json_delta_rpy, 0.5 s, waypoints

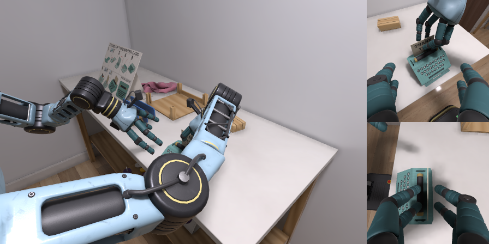R 603 -30 110, -1 52 -85, 100 7 3, 23, tips 19 -20 131, 19 20 131, -19 20 131, -19 -20 131. L 490 30 155, 63 -36 -69, -49 -87 0, 112, tips 19 66 131, 19 -67 131, -19 -66 131, -19 66 131. Base. Camera 221 -460 528, 53 67 -52, 78 -63 -2

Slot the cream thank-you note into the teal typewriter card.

{"right": {"position": {"x": 2.6, "y": -40.6, "z": 39.1}, "thumb": {"thumb_x": 0.0, "thumb_y": 0.1, "thumb_z": 0.0}, "index": {"index_x": 0.0, "index_y": -0.1, "index_z": 0.1}, "middle": {"middle_x": 0.0, "middle_y": 0.5, "middle_z": 0.3}, "ring": {"ring_x": 0.0, "ring_y": -0.1, "ring_z": -0.1}}, "left": {"position": {"x": -11.5, "y": -0.6, "z": 12.0}, "index": {"index_x": 0.0, "index_y": 0.1, "index_z": 0.0}, "middle": {"middle_x": 0.0, "middle_y": 0.1, "middle_z": 0.1}}}
